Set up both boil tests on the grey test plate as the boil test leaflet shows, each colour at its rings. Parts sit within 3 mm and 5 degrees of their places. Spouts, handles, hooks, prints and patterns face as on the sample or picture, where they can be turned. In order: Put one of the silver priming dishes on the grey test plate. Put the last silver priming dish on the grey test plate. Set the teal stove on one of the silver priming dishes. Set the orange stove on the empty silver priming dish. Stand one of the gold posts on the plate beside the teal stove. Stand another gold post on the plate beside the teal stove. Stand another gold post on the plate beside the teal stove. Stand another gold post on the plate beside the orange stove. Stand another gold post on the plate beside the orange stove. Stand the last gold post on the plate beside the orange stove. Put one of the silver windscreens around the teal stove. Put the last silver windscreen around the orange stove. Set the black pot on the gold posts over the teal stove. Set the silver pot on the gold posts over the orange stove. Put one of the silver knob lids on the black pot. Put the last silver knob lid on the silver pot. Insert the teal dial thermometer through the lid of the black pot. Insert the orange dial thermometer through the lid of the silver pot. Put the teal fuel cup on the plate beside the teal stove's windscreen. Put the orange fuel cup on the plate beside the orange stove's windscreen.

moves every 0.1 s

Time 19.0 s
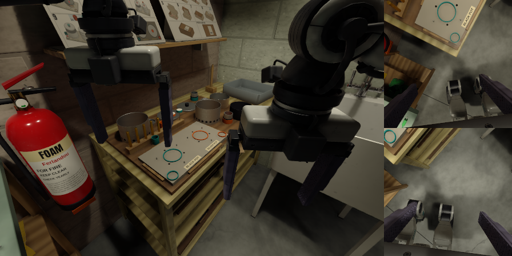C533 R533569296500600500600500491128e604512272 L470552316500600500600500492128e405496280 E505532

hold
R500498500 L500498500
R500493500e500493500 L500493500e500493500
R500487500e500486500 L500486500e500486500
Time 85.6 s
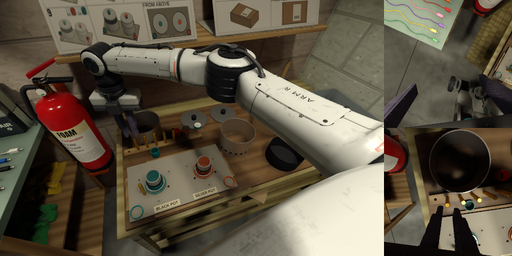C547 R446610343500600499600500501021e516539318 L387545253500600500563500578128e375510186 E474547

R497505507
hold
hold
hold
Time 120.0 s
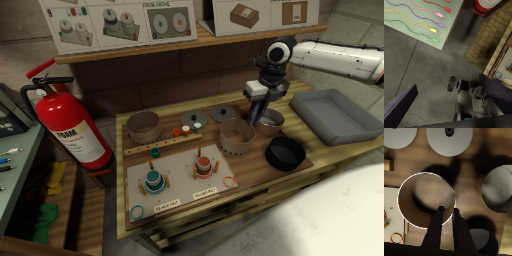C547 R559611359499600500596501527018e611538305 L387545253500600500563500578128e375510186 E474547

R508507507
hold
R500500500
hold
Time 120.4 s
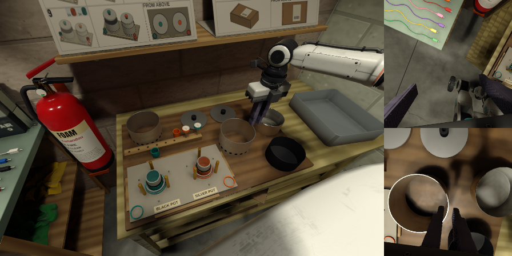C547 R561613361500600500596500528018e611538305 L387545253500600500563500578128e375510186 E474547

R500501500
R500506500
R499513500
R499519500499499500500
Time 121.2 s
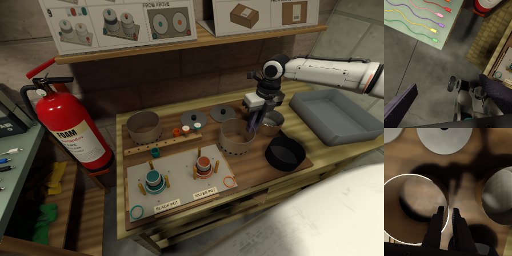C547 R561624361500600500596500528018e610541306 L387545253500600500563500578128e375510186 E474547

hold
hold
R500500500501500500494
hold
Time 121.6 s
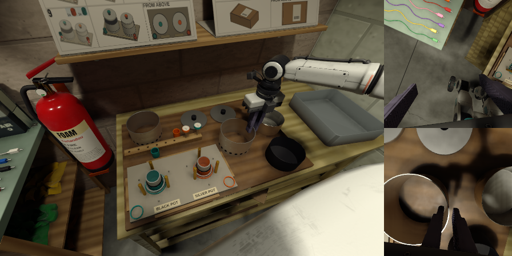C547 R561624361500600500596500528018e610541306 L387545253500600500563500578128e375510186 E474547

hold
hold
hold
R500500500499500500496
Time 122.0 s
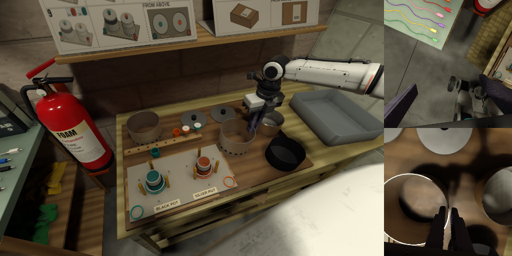C547 R561624361500600500596500528005e610541306 L387545253500600500563500578128e375510186 E474547

hold
R500500500500500500497
hold
hold
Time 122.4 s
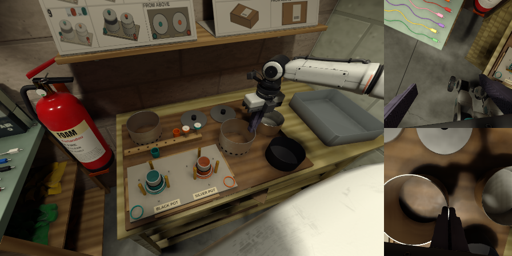C547 R561624361500600500596500528002e610541306 L387545253500600500563500578128e375510186 E474547

R500498501
R500490501
R499480500500500500504
R496471496
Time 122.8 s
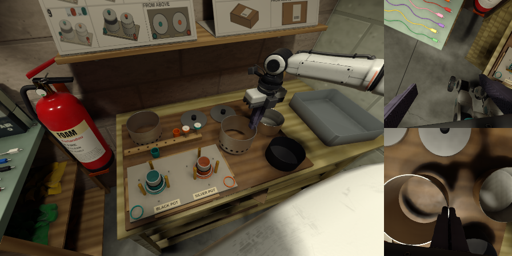C547 R560618361500600500596500528002e610540306 L387545253500600500563500578128e375510186 E474547

R491464493500501500500
R481463488
R471465482e494490506 Le500500501
R465470478e489489510
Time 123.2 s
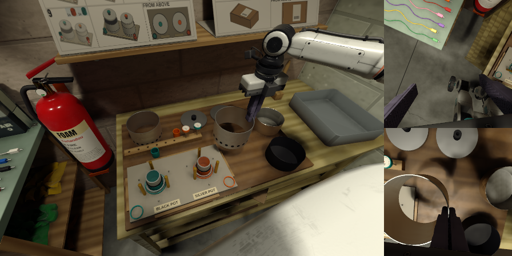C547 R550602354500600501596500527002e610536307 L387545253500600500563500578128e375510186 E474547

R461476476499501500500
R459481474499502500500
R458484473
R457488473500501501500
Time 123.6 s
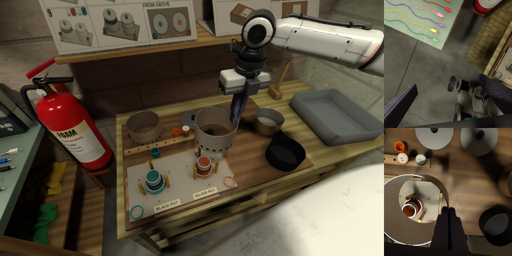C547 R532594343501600501597499526002e602533313 L387545253500600500563500578128e375510186 E474547

R456491473500502501500
R456493473e469493518
R456495473499501501500e466491517
R456497472499501501500e463493516
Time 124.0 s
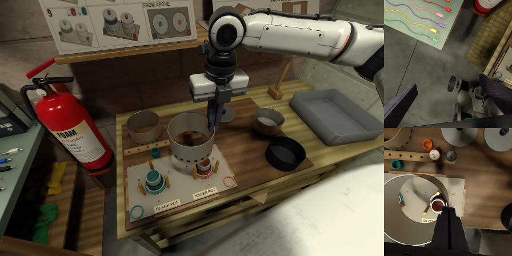C547 R512591331501600500597499523002e588530321 L387545253500600500563500578128e375510186 E474547

R456499472500501501500e460496515
R456502472500501501500e459498513
R457506473e456497510
R460510475499501501500
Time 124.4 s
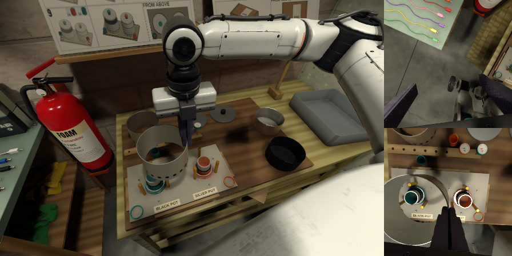C547 R493592319501600500598499522002e570528327 L387545253500600500563500578128e375510186 E474547

R465513478
R477516485
R487516493
R495510497
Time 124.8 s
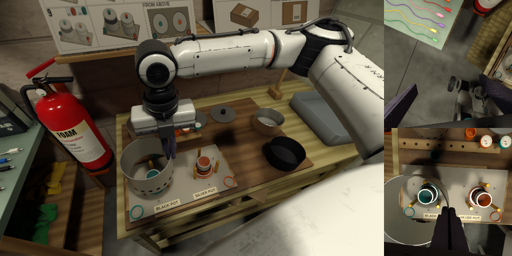C547 R484599313500600500598500522002e558531328 L387545253500600500563500578128e375510186 E474547

hold
hold
hold
R500513501
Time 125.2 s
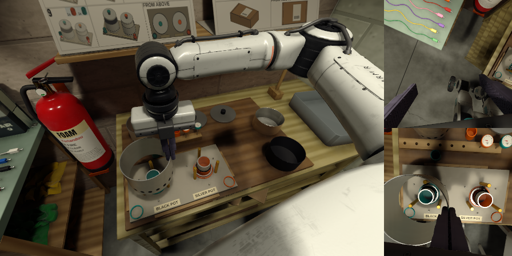C547 R484600313499600500598501522002e558532329 L387545253500600500563500578128e375510186 E474547

R500527501
R500534501
R500534500
R500528500
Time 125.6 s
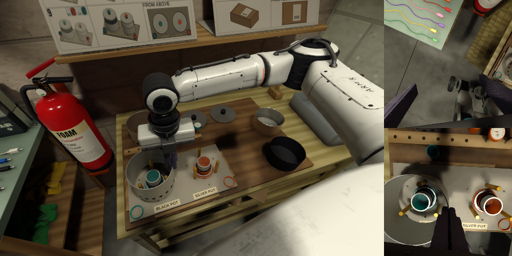C547 R484614313500600500598500521002e557539329 L387545253500600500563500578128e375510186 E474547

R500519500
R500511500
R500507500
R500505500e498497500
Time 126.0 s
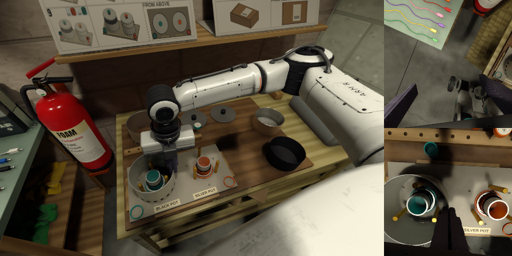C547 R484619313500600500598500521002e557542329 L387545253500600500563500578128e375510186 E474547

R500503500e499498500
R500501500
hold
hold
R500500500500500500514
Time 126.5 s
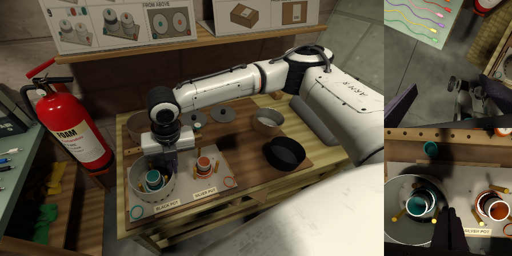C547 R484620313500600500598500521002e557542329 L387545253500600500563500578128e375510186 E474547

hold
hold
hold
R500497500
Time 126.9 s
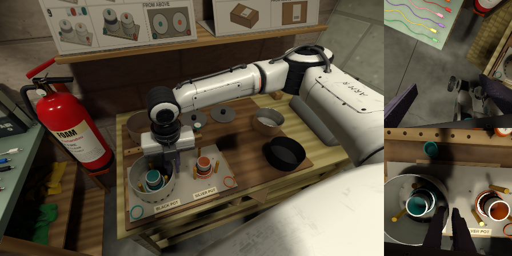C547 R484620313500600500598500521016e557542329 L387545253500600500563500578128e375510186 E474547

R500485500
R498474501
R489475510501500500500
R479481521503500500500
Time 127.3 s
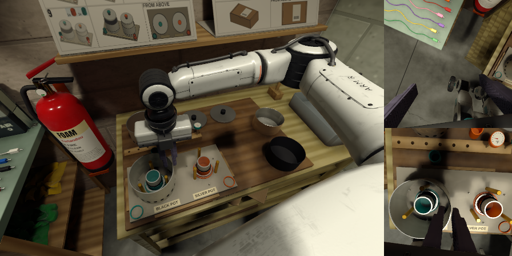C547 R480611316499600501598500522016e556538329 L387545253500600500563500578128e375510186 E474547

R469488531507500501500
R463492538511500502500e471492498
R460495541515500503500e468492496
R460497542517500504500e470494495
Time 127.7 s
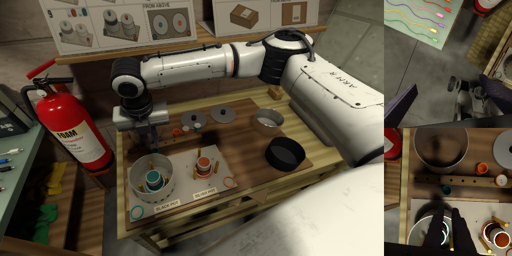C547 R464607333497598519598499521016e543535328 L387545253500600500563500578128e375510186 E474547

R460498542518500505500e469495493
R460498543519500505500
R459499542519500505500
R459500542518500505500
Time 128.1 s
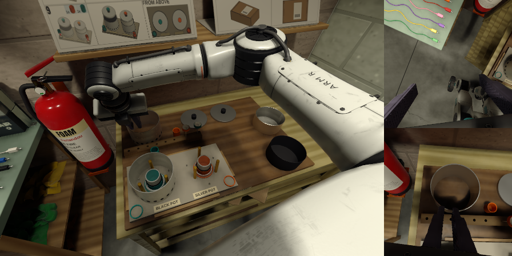C547 R447605351491589544598500521016e529533324 L387544253500600500563500578128e375509186 E474547

R461505540514500504500
R464507536511499503500e467510484 Le499500500
R473510527507499502500
R482511518504500501500
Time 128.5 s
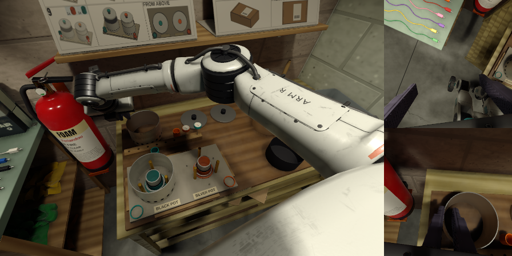C547 R433609365489583555598500521016e515538317 L387544253500600500563500578128e375510186 E474547

R491508509
R497503503501499501500
R500501501
hold
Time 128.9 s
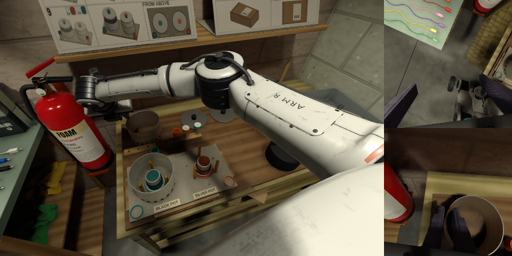C547 R432611367488582556598500521016e512540316 L387544253500600500563500578128e375510186 E474547

hold
hold
R499501499
hold
hold
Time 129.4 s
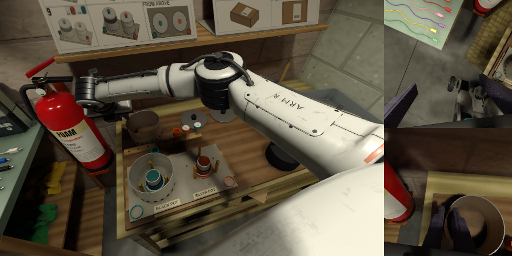C547 R432611367488582556598500521016e512540316 L387544253500600500563500578128e375510186 E474547

hold
R500507500 Le499496498
R500514499
R500519499
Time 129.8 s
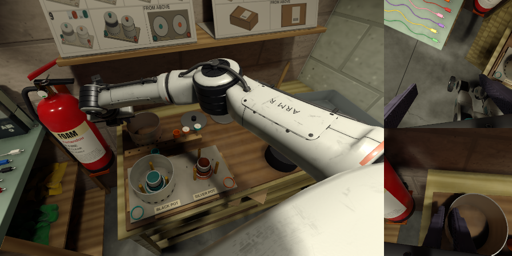C547 R432617366488582556598500521016e512543315 L387546253500600500563500578128e375511186 E474547

R500523500
R500517501
R500510500
hold
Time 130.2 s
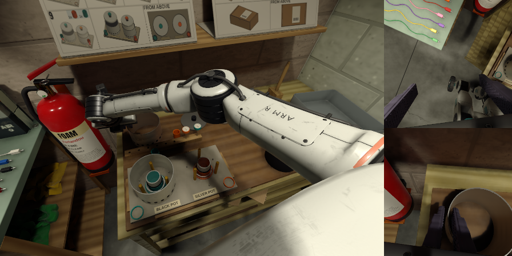C547 R432623366488582556598500521016e511548314 L387546253500600500563500578128e375511186 E474547

hold
R500500500500500500494
hold
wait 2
R500500500500500500497
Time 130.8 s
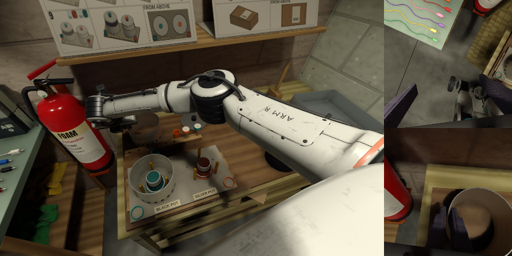C547 R432623366488582556598500521010e511548314 L387546253500600500563500578128e375511186 E474547

hold
R500498500500500500497
R500490500
R501480500
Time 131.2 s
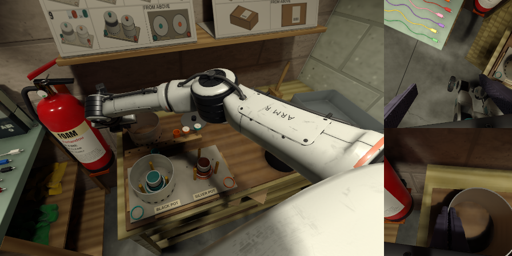C547 R432622366488582556598500521003e511547314 L387546253500600500563500578128e375511186 E474547

R506471496500501500500
R513465492500502500500e514474512
R523464486500504500504
R533467480500506500500
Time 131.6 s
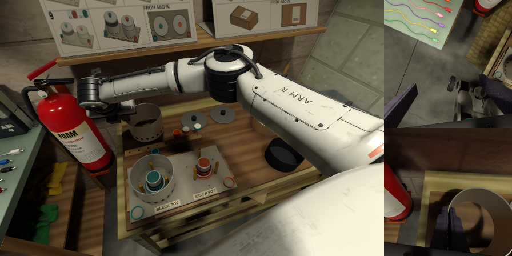C547 R437607363489582557598501518003e518537319 L387546253500600500563500578128e375511186 E474547

R540473476500508499500
R543478474499510499500
R544482473499511499500e525484508
R545485473500511499500e523485506
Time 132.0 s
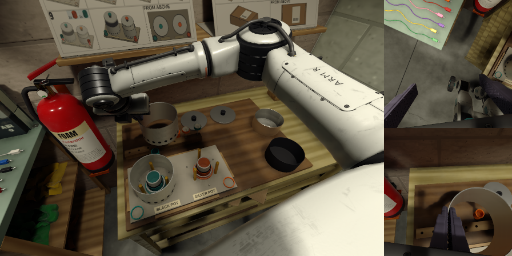C547 R455597351496582558600501505003e531529324 L387546253500600500563500578128e375511186 E474547

R547489472500512499500e522489505
R547491471499512499500e520493504
R547495471499510499500e522494504
R547499471499509499500e521494503
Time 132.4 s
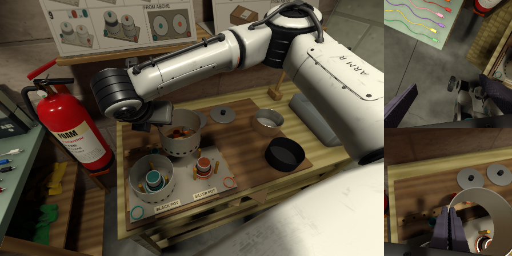C547 R476592339505582557599501490003e541525327 L387546253500600500563500578128e375511186 E474547

R543505473500507499500e517489501
R538511476500505499500e513492500
R527515483499504499500e508501501
R515516491
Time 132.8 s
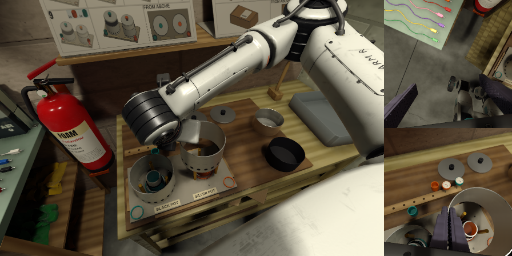C547 R492596329510582557598501482003e548522327 L387546253500600500563500578128e375511186 E474547

R506511496
R501504498
hold
hold
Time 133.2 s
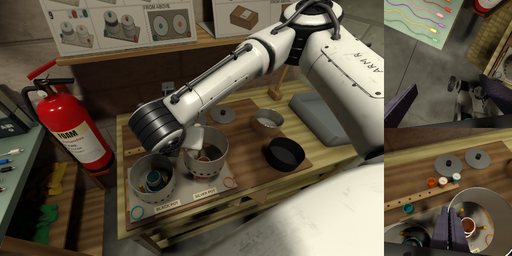C547 R493599328511582556598500481003e548524327 L387546253500600500563500578128e375511186 E474547

R500514500
R501528500
R501534501
R500534500
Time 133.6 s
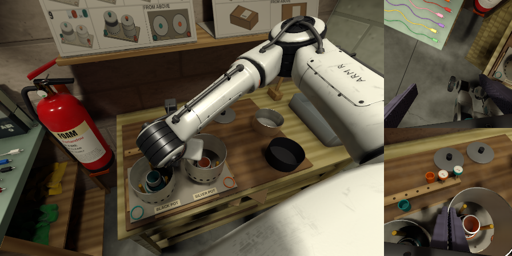C547 R493611328511582556598500481003e546530328 L387546253500600500563500578128e375511186 E474547

R500528500e494513500
R500519500
R499511500
R500507500
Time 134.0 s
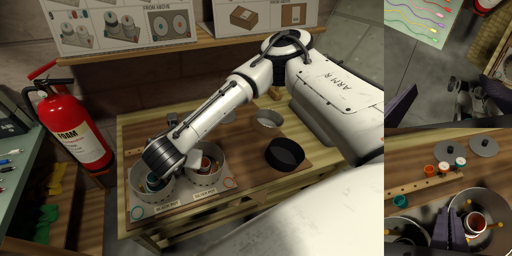C547 R493619328511582556598500481003e544535328 L387546253500600500563500578128e375511186 E474547

R500504500
R500503499
R500502499
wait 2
R500501500500500500513
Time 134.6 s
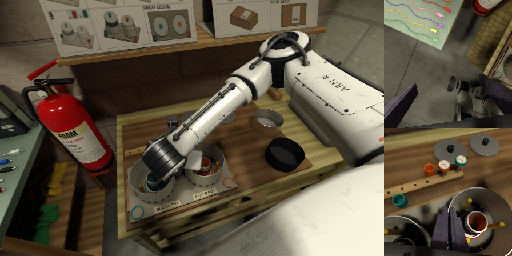C547 R493620328511582557598500481003e544536328 L387546253500600500563500578128e375511186 E474547

hold
hold
hold
R500492500
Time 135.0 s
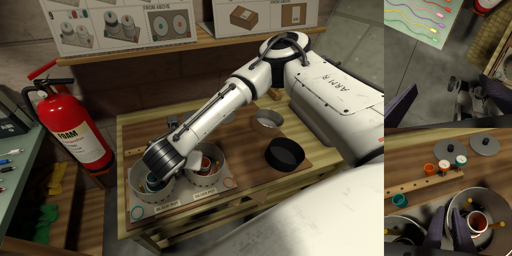C547 R493620328511582557598500481016e544536328 L387546253500600500563500578128e375511186 E474547

R500478500
R508474501
R521481504499499500500
R534489506498498500500e543488501
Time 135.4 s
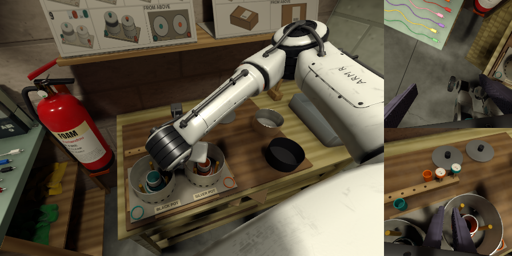C547 R498611328510582556598500482016e551531328 L387546253500600500563500578128e375511186 E474547

R543494508497497500500e555489497
R548497508495496500500e569492491
R549500507493495500500e578496483
R549501507492493500500e580501471
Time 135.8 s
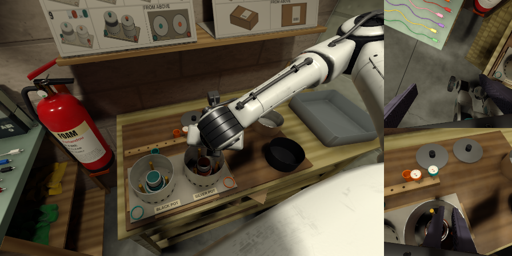C547 R518610332506586550599500489016e581528324 L387546253500600500563499578128e375511186 E474547

R549502507491492500500e578504460
R549503506489492500500
R549503505489491500500
R549504505489491499500
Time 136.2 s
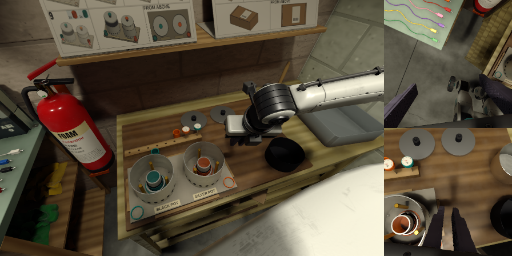C547 R539610334499593536600501502016e613532302 L387546253500600500563499578128e375511186 E474547

R550504506489490498500
R550504506489490498500
R550504506489490498500
R550505506489491497500
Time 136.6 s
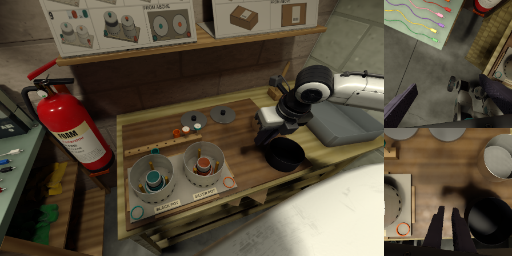C547 R561612337496598519599501517016e626540282 L387546253500600500563499578128e375511186 E474547

R550506506490491497500e506510482
R550506506491492497500
R550506506493493497500
R549507507495494497500
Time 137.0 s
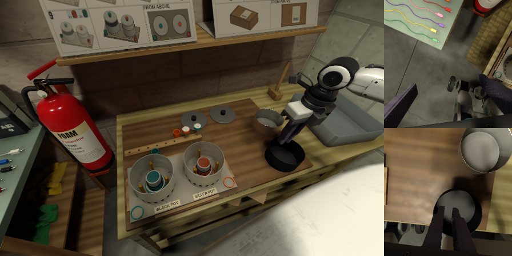C547 R584615339497600505596501528016e629544275 L387546253500600500563500578128e375511186 E474547

R546508507496496497500
R539510506497497498500e501502496
R528511505e500504498
R517509503
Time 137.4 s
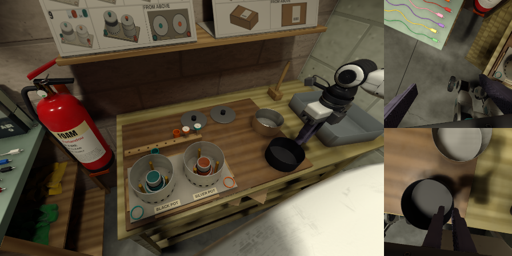C547 R601619342499600500594501533016e629544272 L387546253500600500563500578128e375511186 E474547

hold
hold
R500500500500500499500
hold
